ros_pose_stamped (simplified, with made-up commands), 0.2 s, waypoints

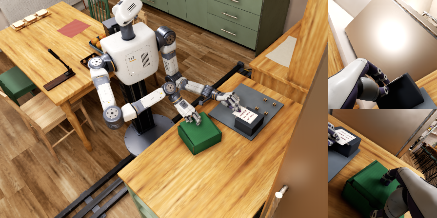R 534 69 106, 16 14 -98, 98 13 18, 70, tips 15 4 124, 24 90 125, 6 88 126, -10 41 66, -22 39 59. L 619 313 89, 89 18 -43, -41 -9 -91, 1, tips 15 -37 125, 24 -53 126, 6 -54 126, -10 -40 66, -22 -39 59. Base. Camera 1327 -473 1288, -60 29 -74, 54 83 -12
right_pose: {position: {x: 0.5337, y: 0.0694, z: 0.1064}, orientation: {x: 0.653, y: 0.750, z: 0.106, w: 0.015}}
right_gripper: {position: 0.0696}
right_thumb: {thumb_x: 0.0151, thumb_y: 0.0041, thumb_z: 0.1243}
right_index: {index_x: 0.0236, index_y: 0.0896, index_z: 0.1252}
right_middle: {middle_x: 0.0062, middle_y: 0.0879, middle_z: 0.1255}
right_ring: {ring_x: -0.0097, ring_y: 0.0406, ring_z: 0.0655}
right_little: {little_x: -0.0215, little_y: 0.0389, little_z: 0.0594}
left_pose: {position: {x: 0.6186, y: 0.3129, z: 0.0886}, orientation: {x: -0.657, y: 0.531, z: -0.340, w: 0.415}}
left_gripper: {position: 0.0012}
left_thumb: {thumb_x: 0.0151, thumb_y: -0.0374, thumb_z: 0.1252}
left_index: {index_x: 0.0244, index_y: -0.0535, index_z: 0.1260}
left_middle: {middle_x: 0.0062, middle_y: -0.0537, middle_z: 0.1261}
left_ring: {ring_x: -0.0098, ring_y: -0.0403, ring_z: 0.0658}
left_little: {little_x: -0.0215, little_y: -0.0392, little_z: 0.0593}
base: {forward: 0.0000, left: 0.0000, turn_left: 0.000}

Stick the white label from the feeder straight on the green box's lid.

right_pose: {position: {x: 0.5298, y: 0.0695, z: 0.1003}, orientation: {x: 0.655, y: 0.749, z: 0.099, w: -0.005}}
right_gripper: {position: 0.0680}
right_thumb: {thumb_x: 0.0149, thumb_y: 0.0038, thumb_z: 0.1243}
right_index: {index_x: 0.0236, index_y: 0.0901, index_z: 0.1252}
right_middle: {middle_x: 0.0063, middle_y: 0.0851, middle_z: 0.1245}
right_ring: {ring_x: -0.0098, ring_y: 0.0406, ring_z: 0.0651}
right_little: {little_x: -0.0213, little_y: 0.0388, little_z: 0.0594}
left_pose: {position: {x: 0.6195, y: 0.3134, z: 0.1057}, orientation: {x: -0.657, y: 0.531, z: -0.340, w: 0.414}}
left_gripper: {position: 0.0000}
left_thumb: {thumb_x: 0.0156, thumb_y: -0.0445, thumb_z: 0.1227}
left_index: {index_x: 0.0229, index_y: -0.0470, index_z: 0.1240}
left_middle: {middle_x: 0.0062, middle_y: -0.0507, middle_z: 0.1236}
left_ring: {ring_x: -0.0098, ring_y: -0.0403, ring_z: 0.0648}
left_little: {little_x: -0.0209, little_y: -0.0392, little_z: 0.0583}
